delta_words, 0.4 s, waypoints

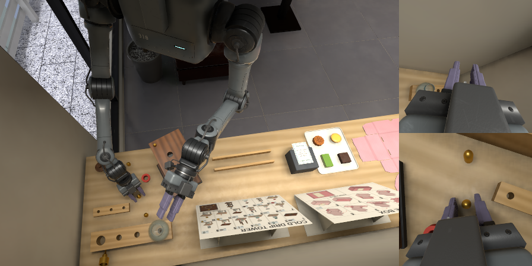R -296 1145 196, 31 87 -39, -78 -1 -62, 38. L -98 717 68, -42 28 -87, -76 -63 16, 26. Base. Camera 1164, 0 90 43, 100 0 0

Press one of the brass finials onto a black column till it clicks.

R left 1 up 1 tipaway 0 close 29 L right 0
